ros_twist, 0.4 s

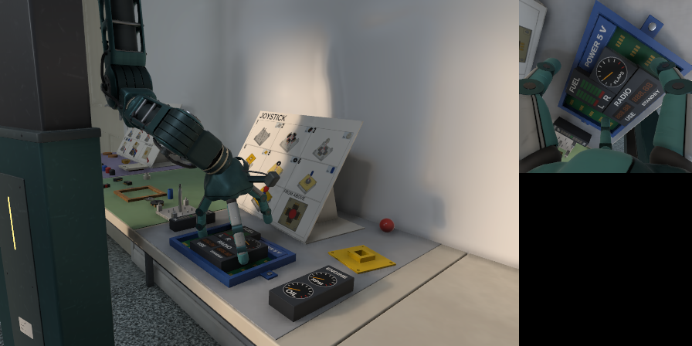R 84 -313 846, 21 -8 -97, -92 33 -23, 143, tips 0 -79 152, 69 40 153, -69 40 153. Base. Camera -470 -682 1122, 84 49 -22, 51 -86 3

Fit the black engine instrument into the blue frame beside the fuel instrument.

twist: {linear: {x: -0.006, y: -0.024, z: 0.121}, angular: {x: -0.12, y: 0.08, z: 0.06}}
gripper: {position: 0.145}
thumb: {thumb_x: 0.000, thumb_y: -0.005, thumb_z: 0.000}
index: {index_x: 0.006, index_y: 0.002, index_z: 0.000}
middle: {middle_x: -0.001, middle_y: 0.003, middle_z: 0.000}
cmd_vel: {linear: {x: 0.000, y: 0.000}, angular: {z: 0.000}}
